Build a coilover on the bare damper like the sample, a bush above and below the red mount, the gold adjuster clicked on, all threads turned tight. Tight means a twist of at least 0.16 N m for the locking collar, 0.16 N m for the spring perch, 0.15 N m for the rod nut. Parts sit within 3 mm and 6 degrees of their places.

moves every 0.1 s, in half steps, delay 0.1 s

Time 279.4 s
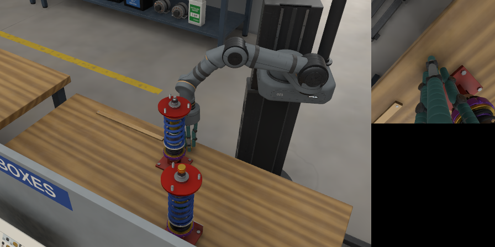C541 R514785543507599489585489449024e552671546

hold
R499478502
R495454503500498500500
R484430510501494502500e511462503
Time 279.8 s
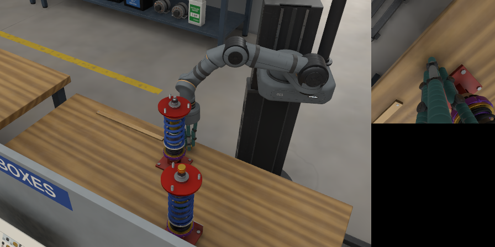C541 R514781543506599489586489449023e553667546

R474420519500488500500
R463410522499484498500
R456408520499482498500
R455406516499482498500
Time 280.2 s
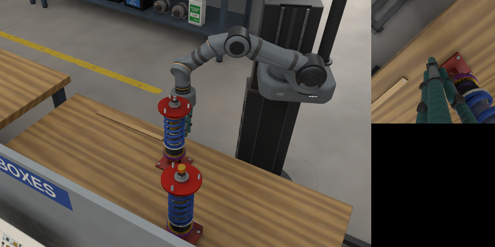C541 R506762548507599490590490459023e552658547

R456404512499482498500
R453404509500482500500
R452406505500482500500
R451404503500482500500
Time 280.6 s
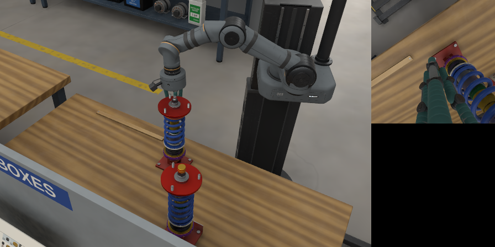C541 R497742550508599491595490471023e546649547

R452404500499480498500
R455404493498480499500
R458404489498480501500
R469402477500482500500
